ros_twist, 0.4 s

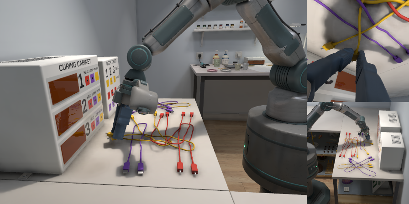R 526 471 37, 17 34 -92, -76 64 10, 12. Base. Camera 164 904 314, 45 -84 -30, -88 -47 -3

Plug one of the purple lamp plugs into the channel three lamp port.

twist: {linear: {x: -0.005, y: 0.012, z: -0.040}, angular: {x: 0.02, y: -0.01, z: 0.09}}
gripper: {position: 0.000}
cmd_vel: {linear: {x: 0.000, y: 0.000}, angular: {z: 0.000}}
